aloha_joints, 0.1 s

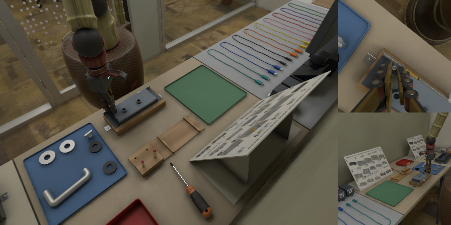R joints 39 -4 38 116 0 29 114, 334 -242 887, 0 0 -100, -46 89 0, 7. Torso joints 192. Base. Camera 826 -517 1479, -39 50 -77, 80 60 -1
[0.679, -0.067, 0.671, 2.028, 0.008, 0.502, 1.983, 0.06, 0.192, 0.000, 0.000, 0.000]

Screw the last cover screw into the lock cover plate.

[0.682, -0.062, 0.669, 2.023, 0.004, 0.507, 2.481, 0.00, 0.192, 0.000, 0.000, 0.000]
